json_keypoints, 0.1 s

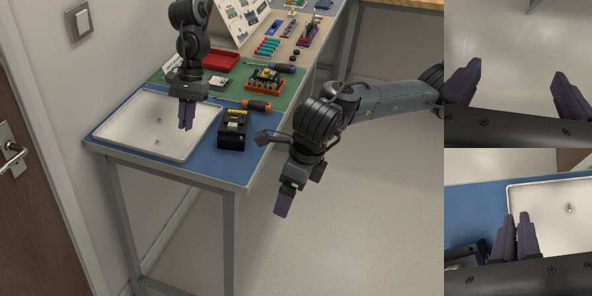R 540 -225 85, 32 23 -92, 61 -80 1, 8. L 500 146 109, 5 -14 -99, -89 -46 2, 94. Base. Camera 954 566 742, -43 -64 -64, -82 57 -1
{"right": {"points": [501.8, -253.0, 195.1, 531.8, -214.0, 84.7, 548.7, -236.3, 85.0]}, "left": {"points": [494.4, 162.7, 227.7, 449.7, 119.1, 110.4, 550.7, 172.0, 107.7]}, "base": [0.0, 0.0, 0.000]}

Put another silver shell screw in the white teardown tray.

{"right": {"points": [509.8, -279.4, 179.6, 557.2, -235.5, 77.9, 568.5, -252.0, 78.1]}, "left": {"points": [494.4, 162.7, 227.7, 449.8, 119.1, 110.4, 550.7, 172.1, 107.7]}, "base": [0.0, 0.1, 0.000]}
